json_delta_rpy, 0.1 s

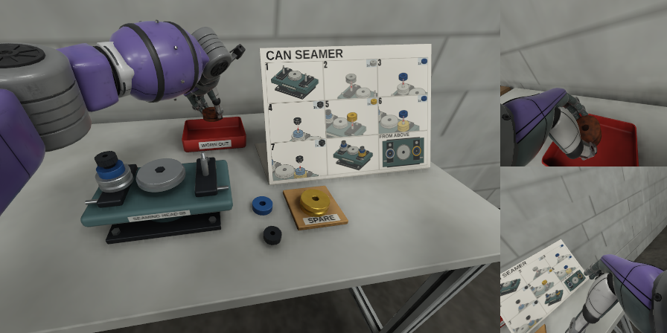R 496 -299 228, 33 76 -56, 91 -42 -4, 96, tips 15 -12 123, 21 106 124, 4 106 125, -13 107 122. L 765 308 91, 33 -10 -94, -41 -91 -4, 48, tips 16 -14 124, 24 -77 125, 6 -77 125, -10 -43 56. Base. Camera 205 25 343, 78 23 -59, 28 -96 0

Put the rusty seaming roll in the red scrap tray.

{"left": {"position": {"x": -0.9, "y": 0.4, "z": -3.4}, "grip": 0.35}}
